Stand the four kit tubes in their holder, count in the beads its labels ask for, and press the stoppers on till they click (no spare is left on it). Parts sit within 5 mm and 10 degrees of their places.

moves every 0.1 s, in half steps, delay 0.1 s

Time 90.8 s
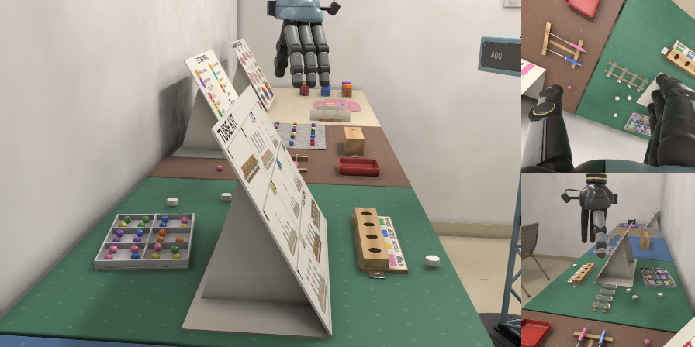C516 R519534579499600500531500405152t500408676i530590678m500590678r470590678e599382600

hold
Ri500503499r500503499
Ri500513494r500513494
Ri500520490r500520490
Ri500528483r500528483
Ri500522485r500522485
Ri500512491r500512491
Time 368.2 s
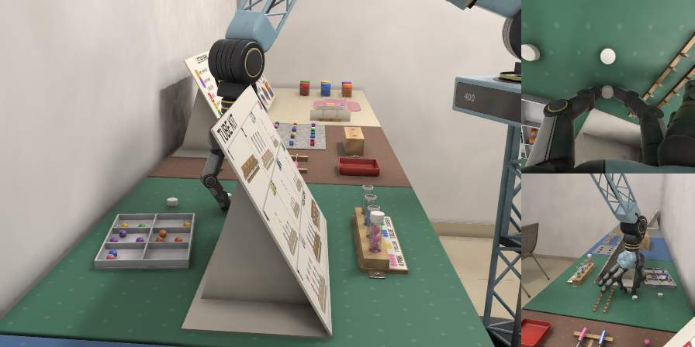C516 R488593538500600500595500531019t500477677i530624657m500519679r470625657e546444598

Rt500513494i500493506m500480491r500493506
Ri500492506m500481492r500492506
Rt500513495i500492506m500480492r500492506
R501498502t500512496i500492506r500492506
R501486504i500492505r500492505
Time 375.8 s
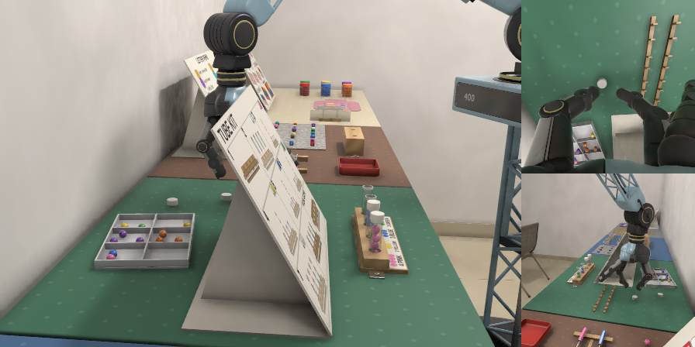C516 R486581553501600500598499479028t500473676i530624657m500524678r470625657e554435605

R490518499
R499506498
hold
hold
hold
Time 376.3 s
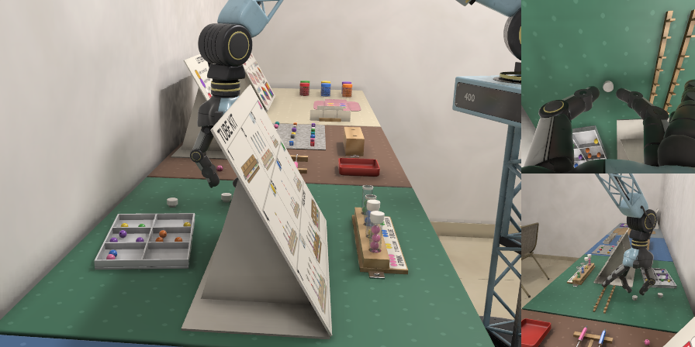C516 R483587553500600501598500479028t500473676i530624657m500524678r470625657e551439604

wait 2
R500510500
R500520500
R500526498
R500526498t500501500m500499500
R500522498t500504500m500496500
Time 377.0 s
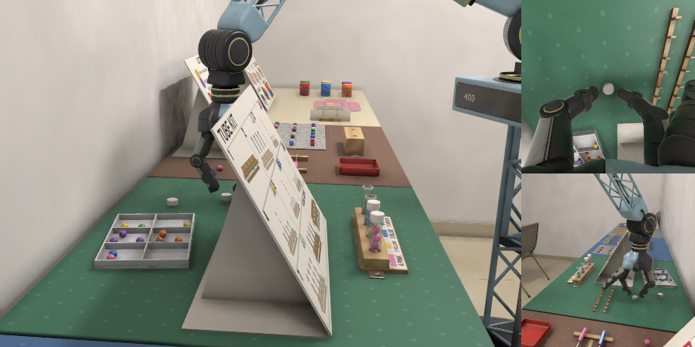C516 R483590553500600501598500479028t500473676i530624657m500524678r470625657e550441603

R500516500
Rt500504500m500496500
Rt500504500m500496500
Rt500504500m500496500
Rt500501500m500497499
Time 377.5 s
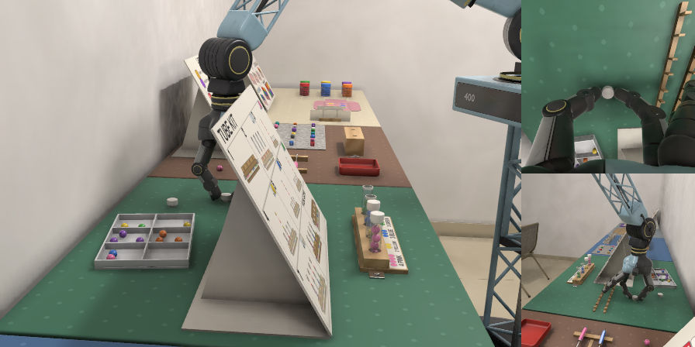C516 R483594552500600501598500479020t500476676i530624657m500521678r470625657e548443602

Rt500506498i500495504m500490496r500495504
Rt500510496i500493506m500482493r500493506
Rt500512495i500492506m500481492r500493506
Rt500513495i500492506m500481492r500492506
R500498500i500492506r500492506
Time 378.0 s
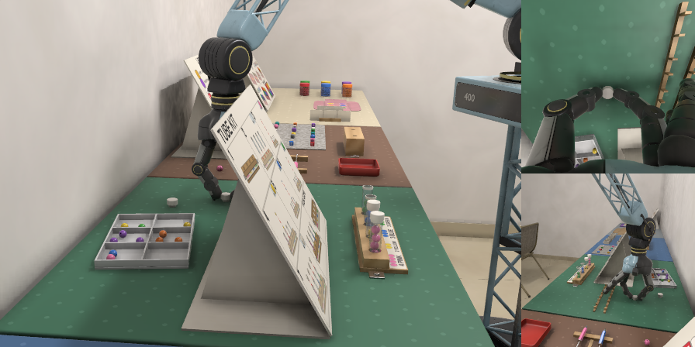C516 R483594552500600501598500479016t500478675i530619661m500518677r470620661e548443602

R502486500i500492505r500492506
R506472500i500492505r500492505
R526454494i500492505r500492505
R551440488i500492505r500492505
R573432480i500492505r500492504
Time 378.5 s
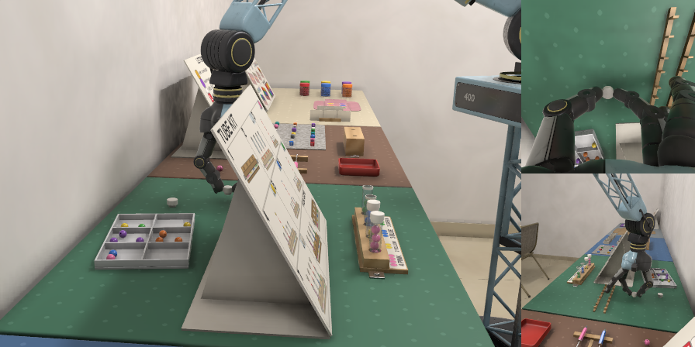C516 R485588552500600501598500479016t500479675i530606670m500518677r470606671e551439603

R588432471i500493504
R593436460
R595438452r500496502
R597446444499500496500
R594452438
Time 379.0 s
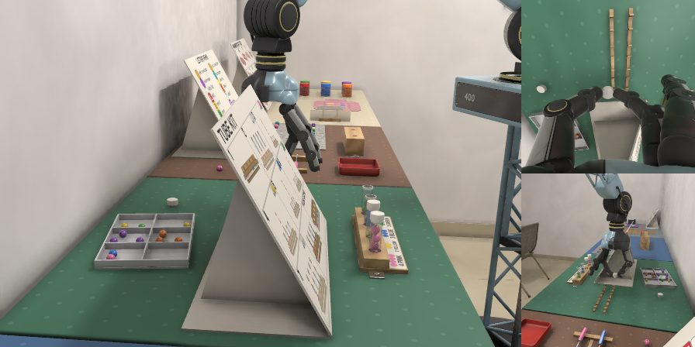C516 R504572545499600501598501479016t500479675i530597676m500518677r470598675e568419598

R592460431
R592468424
R591480418
R586492415
R580510413499500496500
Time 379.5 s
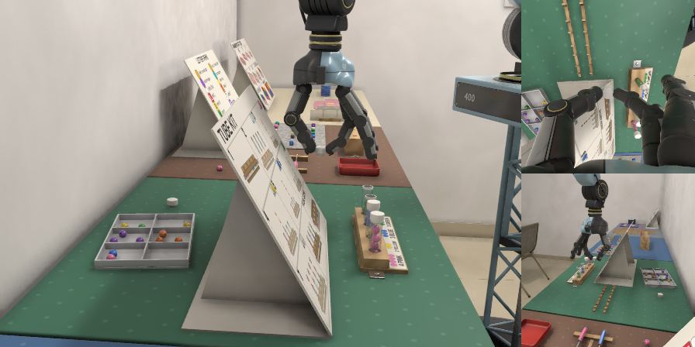C516 R531561525500600500598500479016t500479675i530597676m500518677r470595676e580407587

R571526415
R555538429
R541542446e469524453
R523538467
R510528484
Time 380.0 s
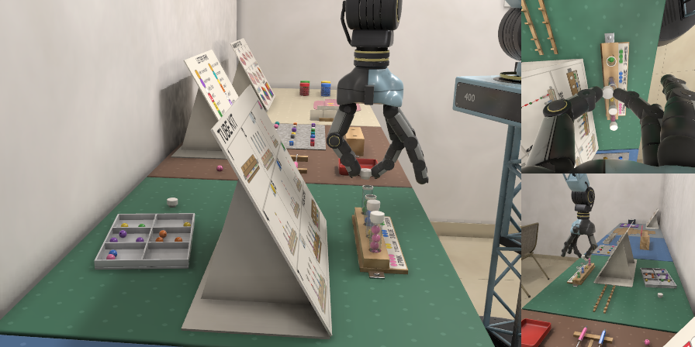C516 R548568505502600500598498479016t500479675i530597676m500518677r470595676e577409572

R503514495
hold
R500500500
hold
hold
hold
